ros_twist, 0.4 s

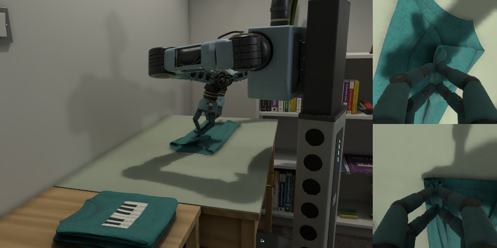R 498 -274 37, 36 7 -93, -91 -20 -37, 0, tips 18 -7 132, 19 9 132, -19 12 131, -19 -3 131. L 356 28 64, 20 19 -96, 77 57 27, 0, tips 18 8 131, 19 -6 132, -19 -5 132, -19 9 132. Base. Camera -332 1096 413, 56 -79 -25, -82 -58 -3

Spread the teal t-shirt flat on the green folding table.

right_twist: {linear: {x: -0.005, y: -0.001, z: -0.010}, angular: {x: 0.02, y: -0.08, z: -0.01}}
right_gripper: {position: 0.000}
right_thumb: {thumb_x: 0.000, thumb_y: 0.000, thumb_z: 0.000}
right_index: {index_x: 0.000, index_y: 0.000, index_z: 0.000}
right_middle: {middle_x: 0.000, middle_y: 0.000, middle_z: 0.000}
right_ring: {ring_x: 0.000, ring_y: 0.000, ring_z: 0.000}
left_twist: {linear: {x: -0.024, y: -0.005, z: -0.051}, angular: {x: 0.04, y: -0.14, z: 0.18}}
left_gripper: {position: 0.000}
left_thumb: {thumb_x: 0.000, thumb_y: 0.000, thumb_z: 0.000}
left_index: {index_x: 0.000, index_y: 0.000, index_z: 0.000}
left_middle: {middle_x: 0.000, middle_y: 0.000, middle_z: 0.000}
left_ring: {ring_x: 0.000, ring_y: 0.000, ring_z: 0.000}
cmd_vel: {linear: {x: 0.000, y: 0.000}, angular: {z: 0.000}}
